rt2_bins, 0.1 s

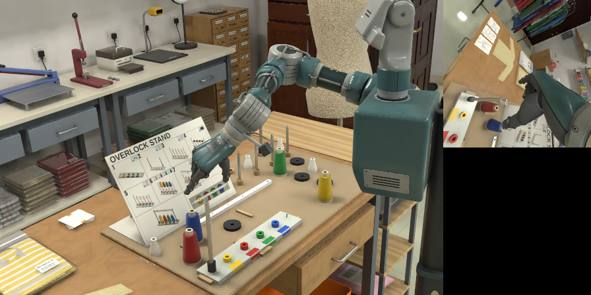R 458 200 304, 32 -20 -93, 52 85 0, 67, tips 16 -8 124, 15 104 124, 6 44 75, -10 40 66, -21 39 60. Base. Camera -172 1251 941, 44 -80 -40, -89 -46 -6

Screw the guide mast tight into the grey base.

0 128 128 127 133 135 117 128 128 130 128 128 125 128 128 128 128 128 128 128 128 128 128 128 128 128
